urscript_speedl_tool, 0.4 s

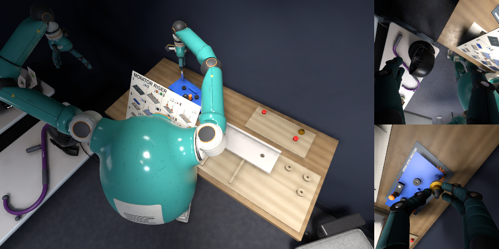R -57 865 956, 0 100 0, 5 0 100, 19, tips 0 -19 145, 12 18 147, -12 17 147. L -535 659 749, 1 100 -1, 99 -1 -14, 126, tips 0 75 145, 12 -74 147, -12 -74 147. Base. Camera 1876, -2 84 54, 100 3 0

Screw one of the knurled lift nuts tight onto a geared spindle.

speedl(in_tool([0.001, 0.000, 0.009, 0.00, 0.00, 0.51]), a=5) # right
rq_move(255) # right
set_thumb([0.000, 0.046, -0.020]) # right
set_index([0.000, -0.041, -0.014]) # right
set_middle([0.000, -0.035, -0.010]) # right
speedl(in_tool([0.000, 0.000, 0.000, 0.00, 0.00, 0.00]), a=5) # left
rq_move(0) # left
set_thumb([0.000, 0.000, 0.000]) # left
set_index([0.000, 0.000, 0.000]) # left
set_middle([0.000, 0.000, 0.000]) # left
set_base([0.000, 0.000, 0.000])
